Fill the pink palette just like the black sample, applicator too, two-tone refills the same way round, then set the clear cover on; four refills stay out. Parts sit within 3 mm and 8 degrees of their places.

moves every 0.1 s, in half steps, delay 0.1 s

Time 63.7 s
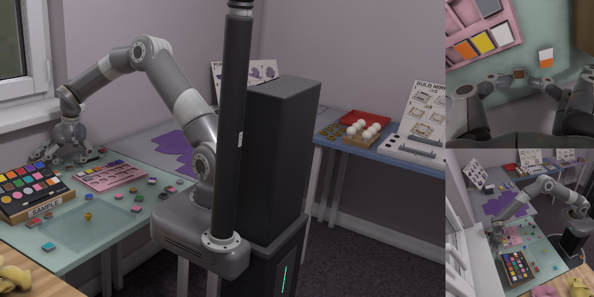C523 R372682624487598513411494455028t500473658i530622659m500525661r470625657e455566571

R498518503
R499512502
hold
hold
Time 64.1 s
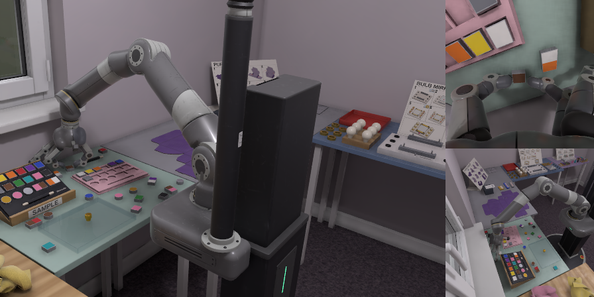C523 R372686625487598513411494455028t500473658i530622659m500525661r470625657e454569572

hold
Rt500505500i500503498m500494500
hold
Rm500494500
Rt500503500m500494499
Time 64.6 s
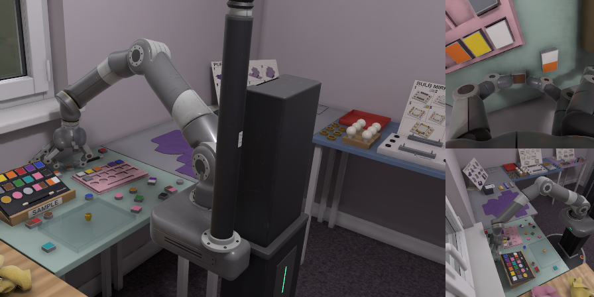C523 R372686624487598513411494455021t500476658i530623658m500521661r470625657e454569572

Rt500499499m500498498r500499500
Ri500497503m500498498r500497503
Ri500496504r500496504
Rt500501499i500495504r500496504
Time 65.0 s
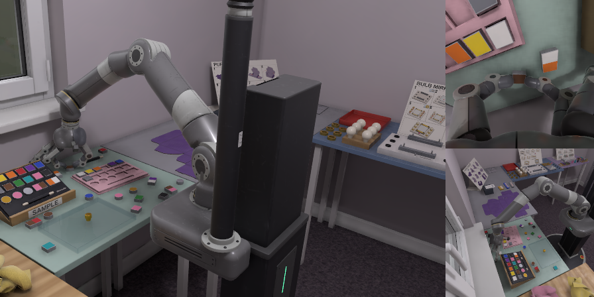C523 R372686624487598513411494455019t500476658i530624657m500519660r470624658e454569572

Ri500498502m500498500r500498501
Ri500499501
Ri500498501r500501499
Ri500500499
